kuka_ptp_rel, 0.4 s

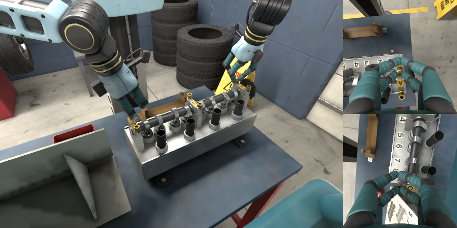R joints 88 48 -103 111 -86 64 -128, 421 -106 196, -4 28 -96, 99 14 0, 0, tips 19 -9 129, 19 4 128, -19 6 128, -19 -6 128. L joints 80 54 -93 102 -87 93 132, 407 245 192, -29 3 -96, 11 99 0, 0, tips 19 8 128, 19 -3 128, -19 -12 130, -19 11 130. Torso joints 804. Base. Camera 796 -202 509, -66 35 -66, 48 88 0

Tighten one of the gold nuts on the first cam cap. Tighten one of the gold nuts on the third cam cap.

R: PTP_REL {A1 1.60, A2 -0.11, A3 -2.43, A4 7.30, A5 -18.77, A6 0.66, A7 60.60}
R: SET_thumb({thumb_x 0.0, thumb_y 3.8, thumb_z -1.8})
R: SET_index({index_x 0.0, index_y -5.4, index_z -3.0})
R: SET_middle({middle_x 0.0, middle_y -5.7, middle_z -2.9})
R: SET_ring({ring_x 0.0, ring_y 5.7, ring_z -2.9})
L: PTP_REL {A1 4.17, A2 -7.29, A3 -6.55, A4 1.85, A5 -10.31, A6 7.09, A7 -36.97}
L: SET_thumb({thumb_x 0.0, thumb_y 2.2, thumb_z -0.1})
L: SET_index({index_x 0.0, index_y -3.3, index_z 1.3})
L: SET_middle({middle_x 0.0, middle_y -2.5, middle_z 1.4})
L: SET_ring({ring_x 0.0, ring_y 2.9, ring_z 1.1})
SET_torso({t1 -1.5})
